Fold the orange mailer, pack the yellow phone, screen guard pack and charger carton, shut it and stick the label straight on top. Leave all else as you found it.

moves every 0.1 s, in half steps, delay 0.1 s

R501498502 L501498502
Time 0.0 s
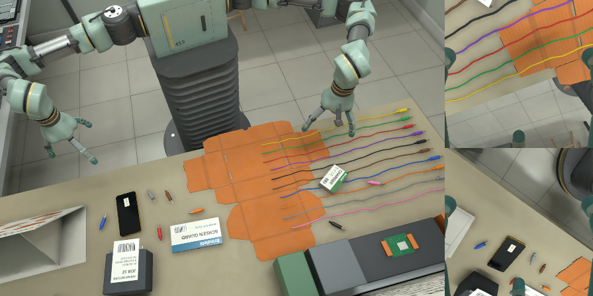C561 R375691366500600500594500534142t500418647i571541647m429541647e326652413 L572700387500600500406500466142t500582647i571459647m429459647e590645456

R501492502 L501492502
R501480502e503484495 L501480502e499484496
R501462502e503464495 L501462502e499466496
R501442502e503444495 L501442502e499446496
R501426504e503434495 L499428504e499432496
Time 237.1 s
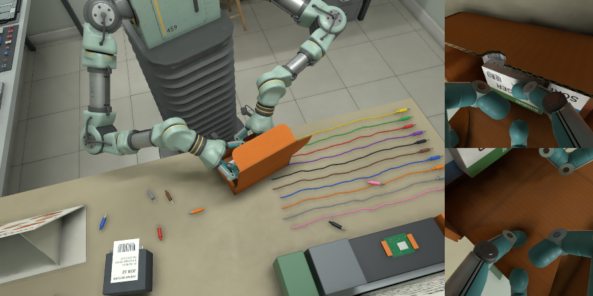C561 R505706347580551469548414481010t500502646i516510608m484509608e392697377 L511724373475583450538556574009t500499645i516490608m484491608e574662453

R519502486501526504500t500498501
hold
Rt500498501
R501502498500500500500t500497501
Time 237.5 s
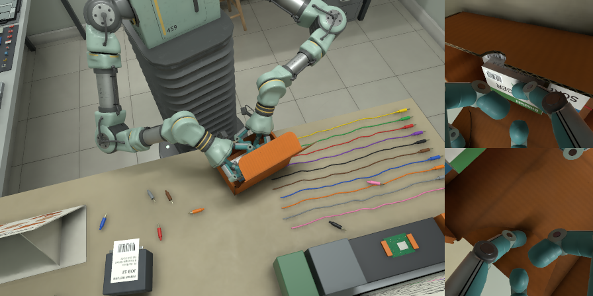C561 R507706346576553461547415476010t500501646i516510608m484509608e397699379 L511724373475583450538556574009t500499645i516490608m484491608e574662453

R493500504500488500500
R484498509499474498500
R475496513497462497500t500497502
R469494515496452495500e426448465
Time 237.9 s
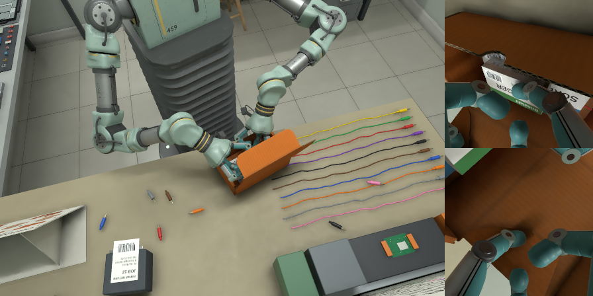C561 R506706347578552466547415479009t500500646i516510608m484509608e395699378 L511724373475583450537556574009t500499645i516490608m484491608e574662453

R465494514498448494500 Lt500525511
R463494510498446494500
R464494504500446494500 Lt500526511
R465494500500446494500t500501500 Lt500527510
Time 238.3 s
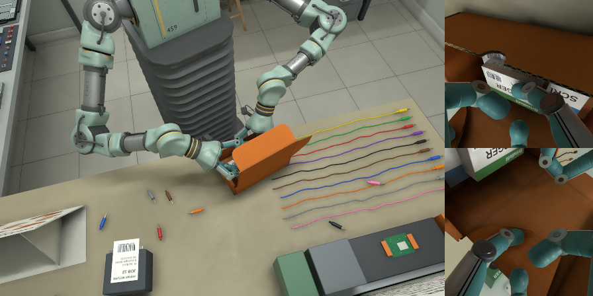C561 R501705350586549487549413493010t500498648i516510608m484509608e384690373 L511724374475583450538556574010t500499646i516490608m484491608e574661453

R465494493500446494500
R465494487500446494500 Lt500528510
R463494479500446494500t500501499
R464494475502448493500 Lt500529510
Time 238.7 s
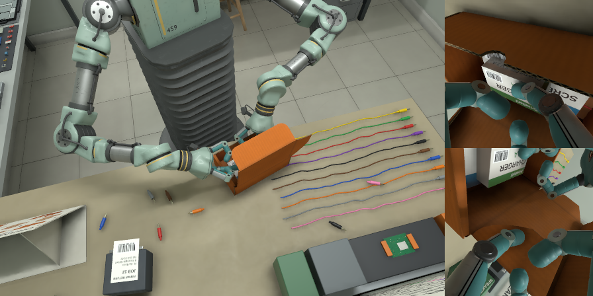C561 R495705350587547514547412508010t500499647i516510608m484509608e378679366 L511724374475583450538556574010t500499647i516490608m484491608e574661453

R465494472502452493500t500501499
R468494476502460493500 Lt500530509
hold
Lt500531510
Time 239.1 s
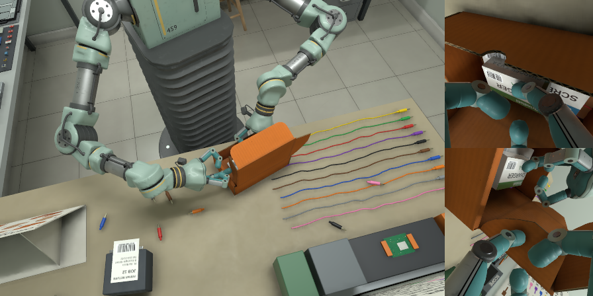C561 R490705347583545532542411516009t500500647i516510608m484509608e381678365 L511724373475583450538556574009t500499647i516490608m484491608e574661453

Lt500529510
R500498500500498500500
hold
hold
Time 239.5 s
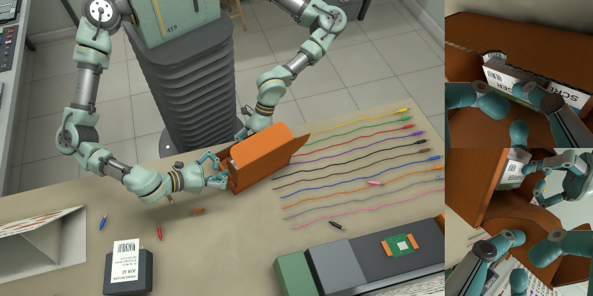C561 R489704346583544535540410517009t500500647i516510608m484509608e382678364 L511724373475583450538556574009t500500647i516490608m484491608e574661453

Lt500528509
R493498504499500502500 L502516506
R474496511498504507500 L505498503504502499500
R455494523494510514500 L507474504502504499500t500527509
R444492543490520524500 L511446516500510500500
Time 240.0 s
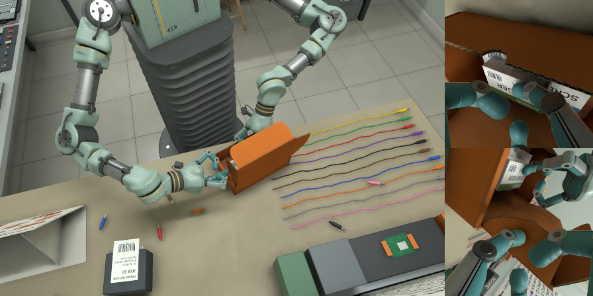C561 R489704347582545535541410518009t500500647i516510608m484509608e381677364 L511723373475583450538556574009t500501647i516490608m484491608e574661453

R447490561487526529500 L516422533496516501500t500523507
R461486575486534531500 L526406555490522507500t500517504
R479484579487536529500 L541404570484530511500t500497499
R495484572490534524500 L564424573480532516500t500482495
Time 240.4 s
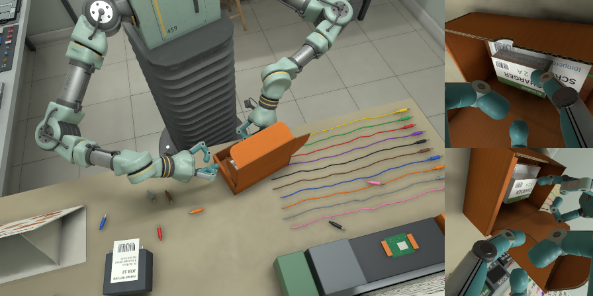C561 R481704353579557523555418517009t500500647i516510608m484509608e369671366 L513715376471582451542557571026t500526655i516490608m484491608e578655456

R511486561493530521500 L583450566475534522500t500478494
R535490550496528524500 L599470555474532526500t500484495e532508641
R557494548498526530500 L607482547473530529500t500489496e514540631
R580500548500528535500 L616486542471528529500e501556614
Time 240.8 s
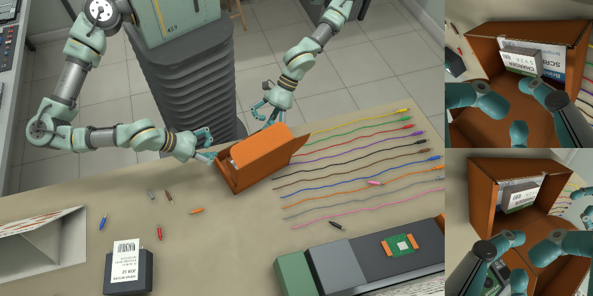C561 R482703363572569507568427509009t500500647i516510608m484509608e371668363 L525705387453572449546569555012t500505649i516490608m484491608e587651480

R593506549500528537500 L621492537471528531500t500496498e493560585
R598516545501526533500 L627498516473528529500
R596528537501522527500 L628504491474526524500
R581546523 L620514455478522517500
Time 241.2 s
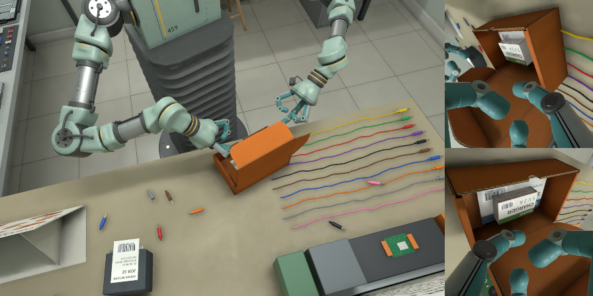C561 R493704369561580499580439500009t500500647i516510608m484509608e389669358 L541704391438559449542580542009t500500647i516490608m484491608e586657491

R562560507 L609522430482518511500e465556391
R543572498 L588526415488512508500e454556367
R529576494 L567526412489506505500e448554359
R517568495500500500500 L527522420493504506500e440548378
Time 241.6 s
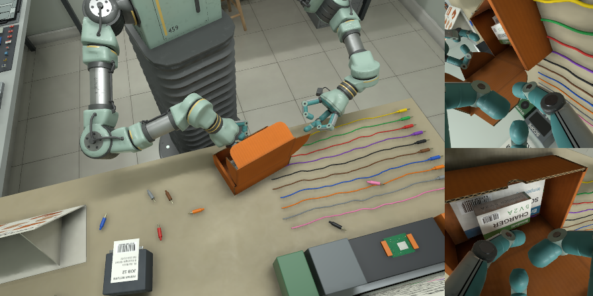C561 R505714371554584496584445494009t500500647i516510608m484509608e405674359 L560707381428548451539588528009t500500647i516490608m484491608e580667474

R508558500 L490518428495500505500e444546399
R499546502 L462512438497500505500e449540423
R495538504 L452506447e456536442
R493526504 L461502463
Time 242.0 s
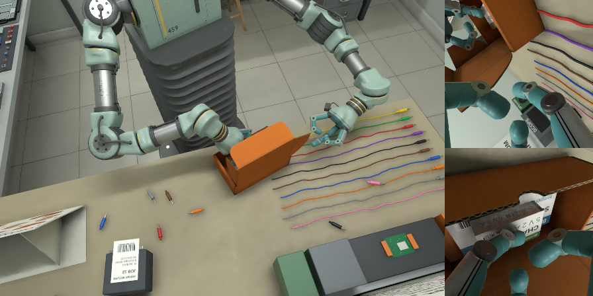C561 R507722370554584496584446495009t500500647i516510608m484509608e406678361 L561710371426544450537590525009t500500647i516490608m484491608e574673464

hold
Rt500496503
Rt500494504
Rt500492505
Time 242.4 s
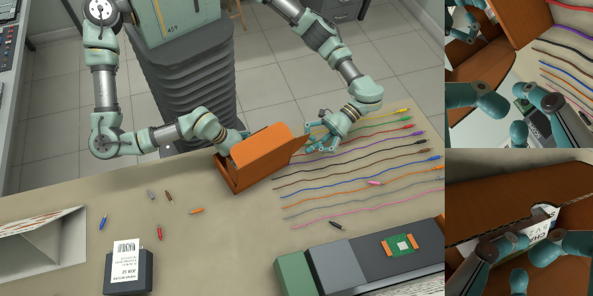C561 R506725370555584496583445495013t500506643i516510608m484509608e405680362 L556711367425544450536590525009t500500647i516490608m484491608e571676460

hold
Rt500490505
Rt500490506
Rt500488506 L498496499
Rt500487507 L496496499
Rt500486507
Rt500485507
Rt500485508
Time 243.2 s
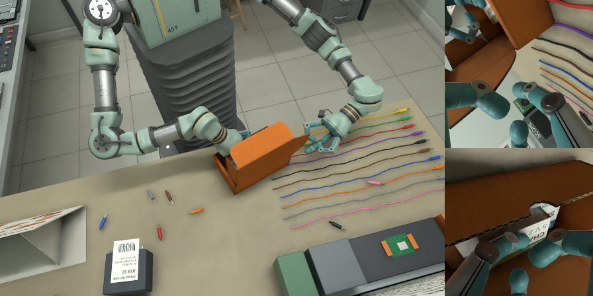C561 R507725370555583496583445495012t500505644i516510608m484509608e405680362 L556710366426544450536590525009t500500647i516490608m484491608e570676460

Rt500484508
Rt500484508
Rt500483508
R496512501 L493496510
R496516501t500482508 L481492528500498500500
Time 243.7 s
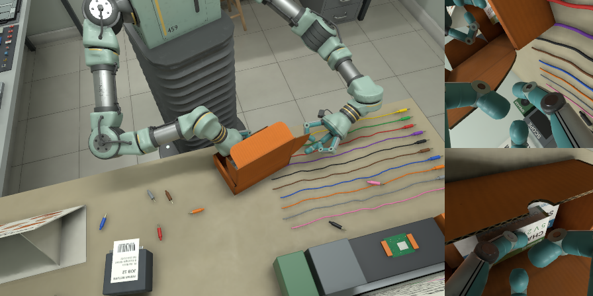C561 R507724370555583496583445495011t500503645i516510608m484509608e405680362 L556710366426544450536590525009t500500647i516490608m484491608e570676460

R496518501t500482508 L466488547
Rt500481508 L452484559
Rt500480508 L442478558500498500500
L430472545498496501500
